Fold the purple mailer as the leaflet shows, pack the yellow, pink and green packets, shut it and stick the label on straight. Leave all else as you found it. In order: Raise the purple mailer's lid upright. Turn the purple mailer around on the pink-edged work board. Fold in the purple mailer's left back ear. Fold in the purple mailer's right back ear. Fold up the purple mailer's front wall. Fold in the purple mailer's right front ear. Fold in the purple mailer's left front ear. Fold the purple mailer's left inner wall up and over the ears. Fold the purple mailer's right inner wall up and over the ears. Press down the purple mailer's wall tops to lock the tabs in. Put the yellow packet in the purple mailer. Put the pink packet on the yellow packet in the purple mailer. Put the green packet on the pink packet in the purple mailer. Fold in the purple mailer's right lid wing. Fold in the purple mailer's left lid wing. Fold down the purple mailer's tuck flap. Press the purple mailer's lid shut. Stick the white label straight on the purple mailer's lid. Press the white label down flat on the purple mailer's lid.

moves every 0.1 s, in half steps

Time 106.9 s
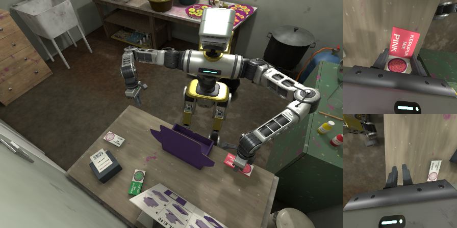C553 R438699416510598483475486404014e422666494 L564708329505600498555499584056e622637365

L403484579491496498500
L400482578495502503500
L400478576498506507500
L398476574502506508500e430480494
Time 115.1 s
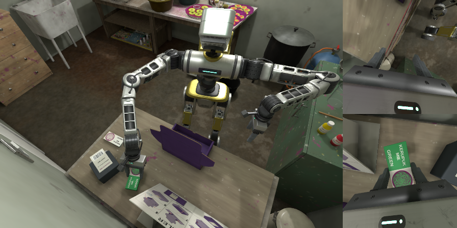C553 R441713316492592463401498517056e438645406 L584699362483598490525514596074e660644396

R512376544517490510500
R513374548515486509500
R518374547509482504500
R528376542502476499500
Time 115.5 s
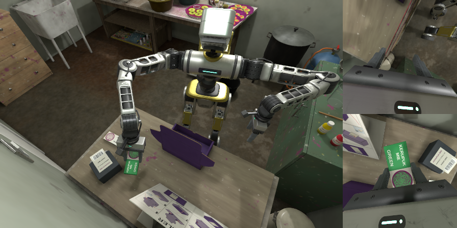C553 R445685326490595471401491506056e436631413 L584699362483598490525514596074e660644396

R541378539497468497500
R557384537490456494500
R574394537485448491500e484468543
R590410543484442494500
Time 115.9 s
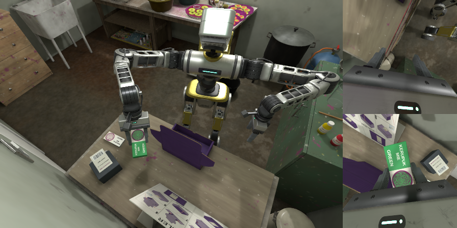C553 R457660335504593463403494475056e433622423 L584699362483598490525514596074e660644396

R601426554484438500500
R603452568487436507500
R602476581489438515500
R594508589494442524500
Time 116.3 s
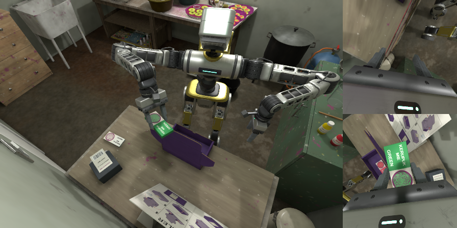C553 R479648349518589459426485435056e430620429 L584699362483598490525514596074e660644396

R581534595496448532500e501486518
R566562592498456533500e501488512
R553584583502464531500e502496499
R544606557508474514500e501514481
